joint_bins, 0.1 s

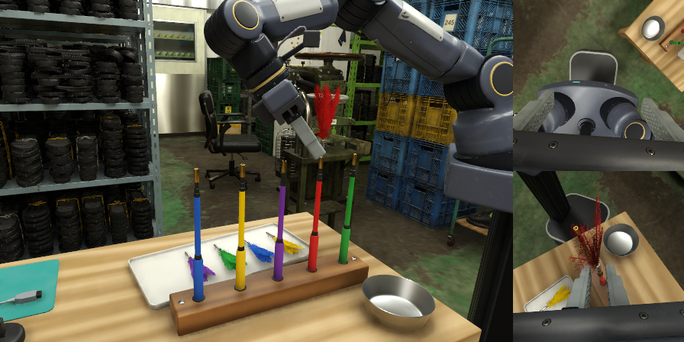R joints 47 47 29 54 -16 104 41, 448 -441 260, -29 53 -79, 88 48 -1, 18. L joints -64 23 -12 64 -8 109 50, 308 -32 577, 0 0 -100, 0 -100 0, 110. Torso joints 593. Camera 985 -270 384, -85 -44 -29, -47 88 3

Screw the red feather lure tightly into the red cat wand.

117 134 126 121 111 139 101 41 128 128 128 128 128 128 128 255 128
